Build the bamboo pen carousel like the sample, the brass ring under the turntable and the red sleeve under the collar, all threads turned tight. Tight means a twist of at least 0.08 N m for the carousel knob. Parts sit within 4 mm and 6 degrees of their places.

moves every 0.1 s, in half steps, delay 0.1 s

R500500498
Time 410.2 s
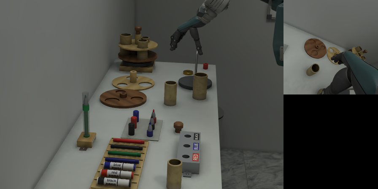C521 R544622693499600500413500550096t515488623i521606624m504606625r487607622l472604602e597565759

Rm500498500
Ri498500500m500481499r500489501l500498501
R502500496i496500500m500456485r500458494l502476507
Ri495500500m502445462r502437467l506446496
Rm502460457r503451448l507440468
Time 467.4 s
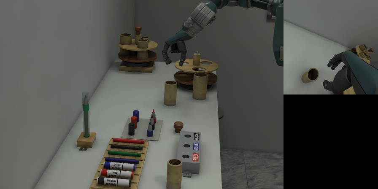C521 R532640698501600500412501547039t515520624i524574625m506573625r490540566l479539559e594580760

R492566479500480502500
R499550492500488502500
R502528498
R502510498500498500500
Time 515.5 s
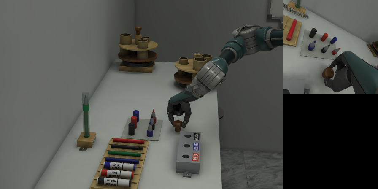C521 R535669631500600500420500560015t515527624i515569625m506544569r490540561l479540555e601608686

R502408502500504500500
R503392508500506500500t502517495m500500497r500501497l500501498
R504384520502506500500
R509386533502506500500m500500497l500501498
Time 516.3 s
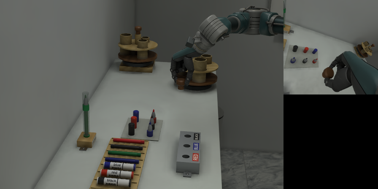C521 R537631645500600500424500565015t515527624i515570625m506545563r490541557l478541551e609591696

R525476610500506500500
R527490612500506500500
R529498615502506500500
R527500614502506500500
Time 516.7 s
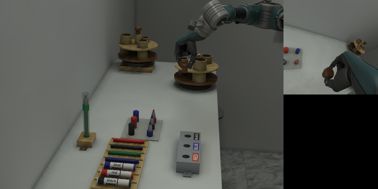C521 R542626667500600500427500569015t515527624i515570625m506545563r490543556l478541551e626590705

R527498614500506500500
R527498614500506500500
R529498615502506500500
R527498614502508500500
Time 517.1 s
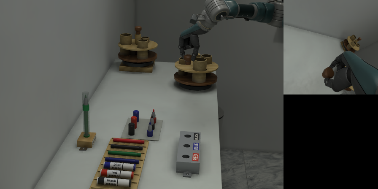C521 R547626691501600500430500571015t515527624i515570625m506545563r490543556l478541551e641589710

R527498614
R527498612500506502500
R529498615500506502500
R529498615500508500500
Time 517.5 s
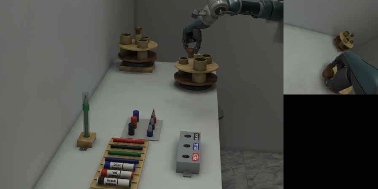C521 R552626715500600500433500574015t515527624i515570625m506545563r490543556l478541551e652589712

R527498614502506500500
R527496614502506500500
R526496606502506500500
R523496592502506500500
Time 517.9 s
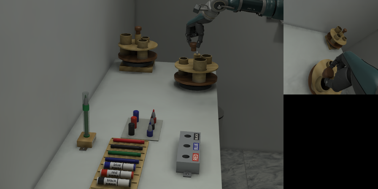C521 R557626739501600500436500577015t515527624i515570625m506545563r490543556l478541551e656589712

R518498572502504502500
R514498553
R509498533500502500500
R505496512500502500500
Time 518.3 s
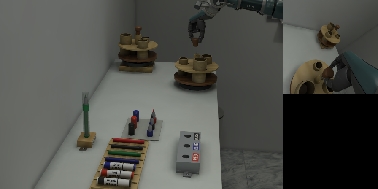C521 R560626754500600500438500579015t515527624i515570625m506545563r490543556l478541551e656589712

hold
hold
R502498496
hold
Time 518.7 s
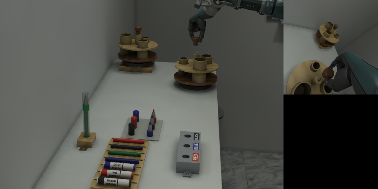C521 R560626754500600500439500579015t515527624i515570625m506545563r490543556l478541551e656589712

R504502494
R507506492
R507508492502500502500
R507508492
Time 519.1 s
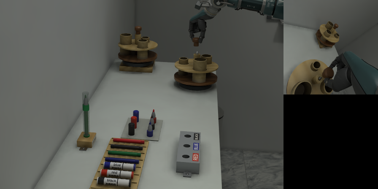C521 R561627754500600501439499579015t515527624i515570625m506545563r490543556l478541551e657589712

R507508491
R507508491
R507508492
R507508492500500502500
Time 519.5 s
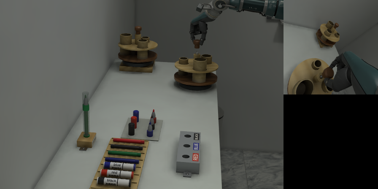C521 R562629753499600501439499579015t515527624i515570625m506545563r490543556l478541551e659589712

R504508494
R504508496
R502506498
R502506498
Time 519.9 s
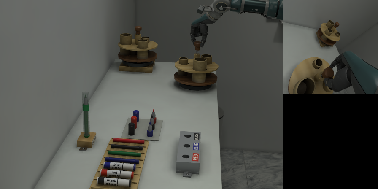C521 R562631752498600501439498579015t515527624i515570625m506545563r490543556l478541551e660589712

R500506496
R502506496
R502504496
R502504498
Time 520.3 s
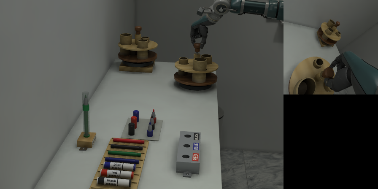C521 R562633752499600501439498579015t515527624i515570625m506545563r490543556l478541551e660589712

R500504498
R500506498
R502506496
R502504496
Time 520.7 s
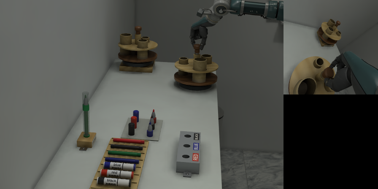C521 R562634752498600501439498579015t515527624i515570625m506545563r490543556l478541551e660589712

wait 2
Rt501511497i501489497m500500501r500500501l500500501
Rt500497500i500503500m500500502r500499502
Rt499495500i502505500m500500503r500499502l500499502
Rt493497500i508503500r500499502l501499502
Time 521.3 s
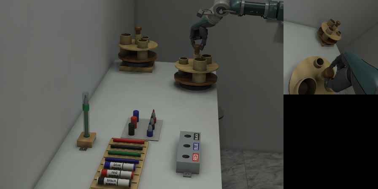C521 R562635752498600501439498579019t514525624i516573625m506545565r490542558l478541552e660589712

Rt486502500i513498500m500500502r500500502l501499502
Rt483508500i515493500m500500502r500500502
Rt488510500i511491500l500500501
Rt499511500i503489499m500500502r500500501l500500501
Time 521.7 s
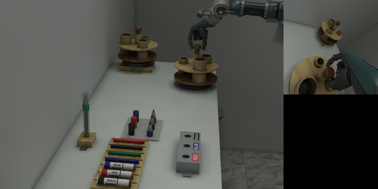C521 R562635752499600501439498579012t496529625i533568626m506545568r490542560l479540554e660589712

Rt509515499i494486497
Rt514517498i490483495r500500501
Rt515510499i491486496l501500501
Rt515510499i492486496
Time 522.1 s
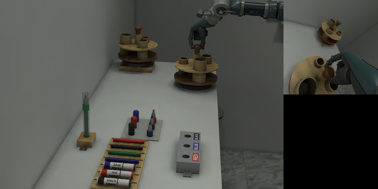C521 R562635752498600501439498579004t500535625i531564626m506545569r490542561l478540555e660589712

Rt515511498i492486495m500500501
Rt514513496i492485494
Rt514514495i491485494
Rt514515494i491484494
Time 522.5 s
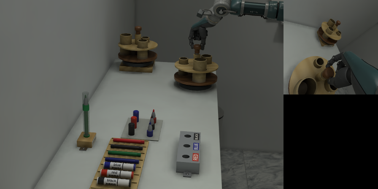C521 R562635753498600501439498579012t507529625i524568626m506545570r490542561l479540556e660589712

Rt514517493i493483494r500500501
Ri496482494
Rt509520494i498481495
Rt501500500i497501500
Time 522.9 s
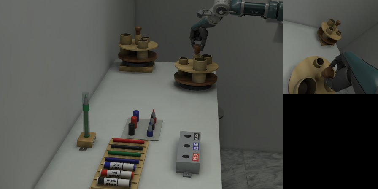C521 R562635753498600501439498579015t517527625i515569625m506545570r490542562l479540556e660589712

Rt500497499i499504500
Rt499496500i499504500
R502498498t495497500i504502500
Rt487500500i511499500
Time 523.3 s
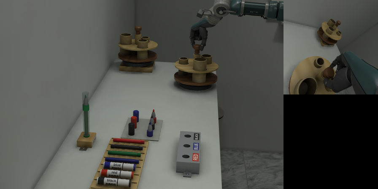C521 R562635752498600501439498579021t515524625i515574626m506545570r490542562l479540556e660589712

Rt482506500i517494500
Rt484509499i516492499
Rt493511499i507491499
Rt504514499i497487498
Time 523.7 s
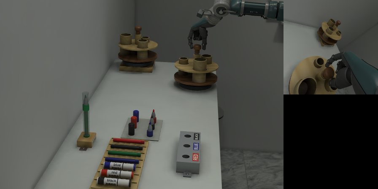C521 R562635752498600501439498579009t496531624i534566625m506545570r490542562l479540556e660589712

Rt512516499i491483496
Rt516510500
Ri492487496
Rt515510498i492486495
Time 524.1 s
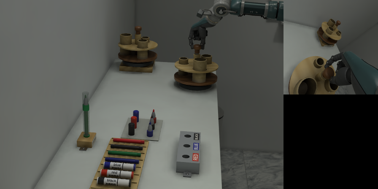C521 R562634753498600501439498579005t501534625i531564626m506545570r490542562l479540556e660589712

Rt514511497i491486495
Rt514513496i491485494
Rt515514495i491484494
Rt514516494i492483494
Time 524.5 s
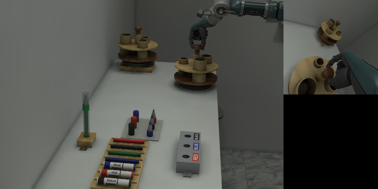C521 R562635753498600501439498579012t507530625i524568626m506545570r490542562l479540556e660589712

Rt513518493i494482494
Rt511519493
Rt503500500i497500500
Rt501498500i498503500
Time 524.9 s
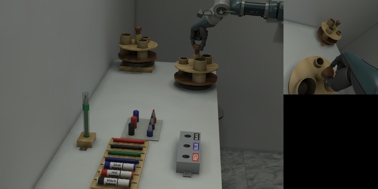C521 R562635753498600501439498579016t517527625i515570626m506545570r490542562l479540556e660589712

Rt500496500i499504500
Rt498497499i502503499
Rt491499500i509501500
Rt484504500i515496500
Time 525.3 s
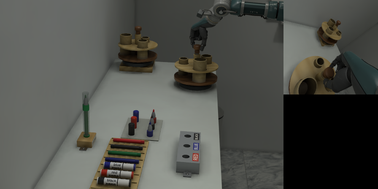C521 R562635752499600501439498579021t513523624i518574625m506545570r490542562l479540556e660589712

Rt482508500i516492500
Rt488510499i510491499
Rt500512499i501489499
Rt510516499i493485497
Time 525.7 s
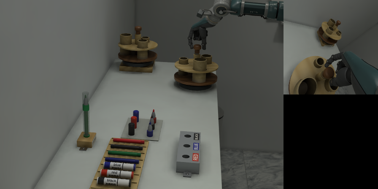C521 R562635752499600501439498579006t497534624i533564625m506545570r490542562l479540556e660589712

Rt514517498i490483495
Rt515510499i492486496
Rt515510499
Rt515511498i492486495
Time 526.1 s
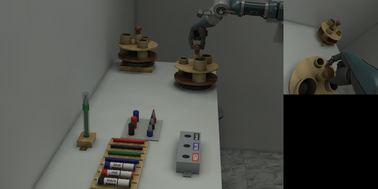C521 R562635753498600501439498579006t502534625i531565626m506545570r490542562l479540556e660589712

Rt515512496i491485494
Rt515513495i491485494
Rt515515494i492484494
Rt514517494i493483494
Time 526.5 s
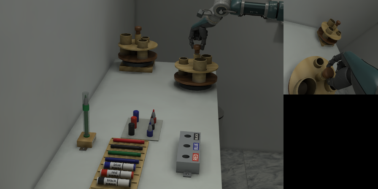C521 R562635753498600501439498579013t509529625i523568626m506545570r490542562l479540556e660589712

Ri495482494
Rt509520494i497481495
Rt502499499i497501500
Rt501496499i499504500
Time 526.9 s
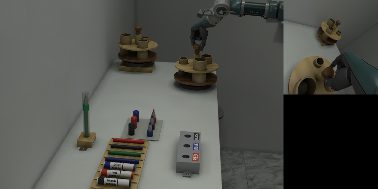C521 R562635753499600501439498579015t517527625i514570626m506545570r490542562l479540556e660589712

Rt499496500i500504500
Rt494498500i506502500
Rt486502500i513498500
Rt482507500i517493500
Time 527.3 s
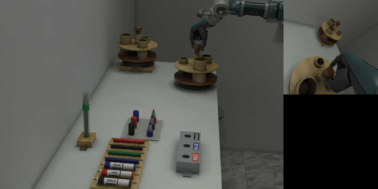C521 R562635752499600501439498579020t510524625i521573626m506545570r490542562l479540556e660589712

Rt485509499i514492499
Rt495511500i505490499
Rt506514499i495487497
Rt513517498i490483495
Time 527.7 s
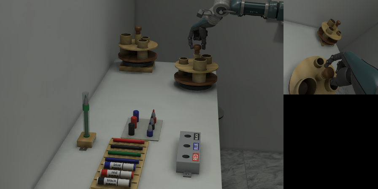C521 R562635752498600501439498579004t498535624i533563625m506545570r490542562l479540556e660589712

Rt515510499i491486496
Rt515510499
Rt515511498i492486495
Rt514512497i492485495
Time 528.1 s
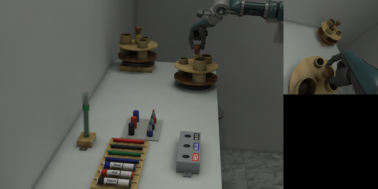C521 R562635753498600501439498579007t503533625i529565626m506545570r490542562l479540556e660589712

Rt514514495i491485494
Rt515515494i492484494
Rt514517494i493483494
Rt512519493i495482494
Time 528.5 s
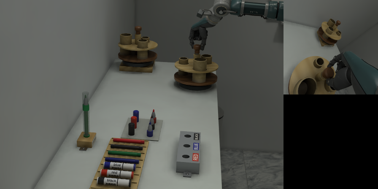C521 R562635753498600501439498579014t511528625i520569626m506545570r490542562l479540556e660589712

Rt510520494
Rt502500499i497500500
Rt500497499i499503500
Rt499496499i499505500
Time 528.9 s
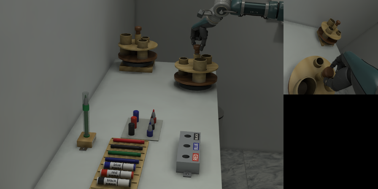C521 R562635753498600501439498579017t517526624i514572626m506545570r490542562l479540556e660589712

Rt496497500i503503500
Rt489500500i510500500
Rt483505500i516495500
Rt483509500i516491500
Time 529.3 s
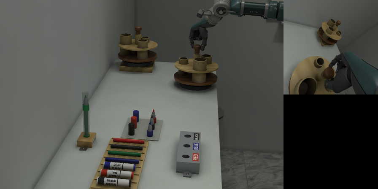C521 R562635752499600501439498579019t505525624i524573626m506545570r490542562l479540556e660589712

Rt491510500i509491500
Rt502513499i499488498
Rt512516499i492484496
Rt514516498i491483495
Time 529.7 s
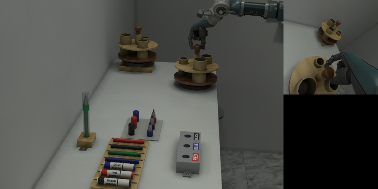C521 R562635752498600501439498579003t498536624i532563625m506545570r490542562l479540556e660589712

Rt515509500i492486496
Rt515510498i492486495
Rt515510497i491486494
Rt515512496i491485494
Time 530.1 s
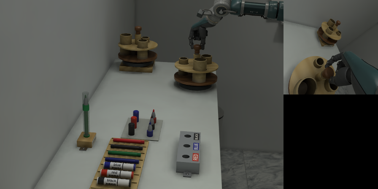C521 R562635753498600501439498579008t502533625i529566626m506545570r490542562l479540556e660589712

Rt515514495i491484494
Rt515516494i492484494
Rt513518494i493482494
Rt512519493
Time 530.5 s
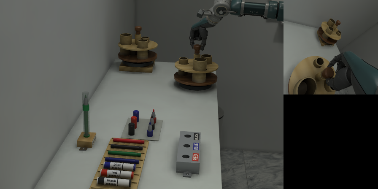C521 R562635753498600501439498579014t512528625i518570626m506545570r490542562l479540556e660589712

Ri499481495
Rt502498499i499502500
Rt500495500i499505500
Rt498495500i501504500
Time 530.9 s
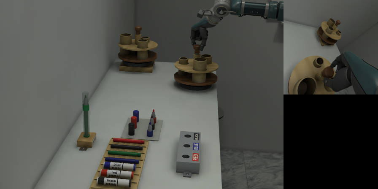C521 R562635753498600501439498579018t517525624i514572626m506545570r490542562l479540556e660589712

R500498496t492498500i507502500
Rt484503500i514497500
Rt482508500i517492500
Rt487510500i512491500
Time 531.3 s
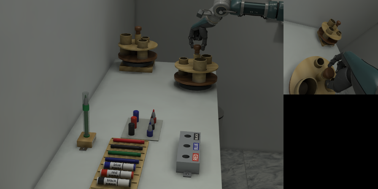C521 R562635752498600501439498579014t499528625i531569626m506545570r490542562l479540556e660589712

Rt498511500i503489499
Rt508515499i494486497
Rt514517498i491483495
Rt515511499i491486496
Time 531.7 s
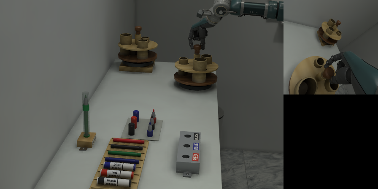C521 R562635752498600501439498579003t499536624i532563626m506545570r490542562l479540556e660589712

Rt515510499
Rt515510498i491486495
Rt515512496i492485494
Rt515514495i492484494
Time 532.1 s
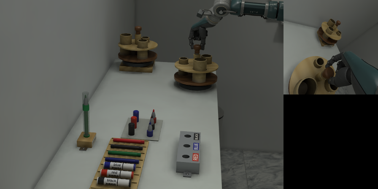C521 R562635753498600501439498579010t504531625i527567626m506545570r490542562l479540556e660589712

Rt514516494i492484494
Rt513517494i492483494
Rt512519493
hold
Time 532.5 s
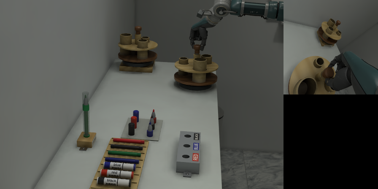C521 R562635753498600501439498579015t514528625i517570626m506545570r490542562l479540556e660589712

Rt502499500i498500500
Rt500496500i498503500
Rt499496500i498504500
Rt495497499i504502499
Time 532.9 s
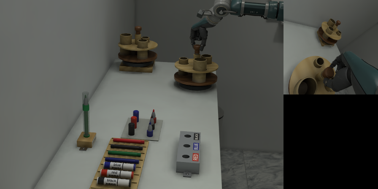C521 R562635752498600501439498579020t516524625i514573626m506545570r490542562l479540556e660589712

Rt488501500i512499500
Rt482506500i517494500
Rt483509500i515492500
Rt493510499i507490499
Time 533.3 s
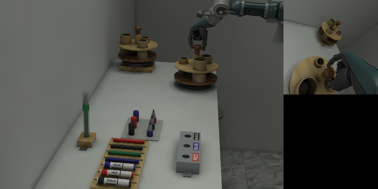C521 R562635752498600501439498579014t498528625i531569626m506545570r490542562l479540556e660589712

Rt505514499i497487498
Rt513517499i491484496
Rt516510500
Rt515509499i492486496
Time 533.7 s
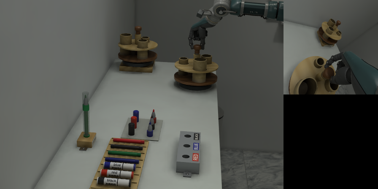C521 R562635752498600501439498579004t500535625i531564626m506545570r490542562l479540556e660589712

Rt514510498i492486495
Rt514512497i492486495
Rt514513496i491485494
Rt515515495i492484494
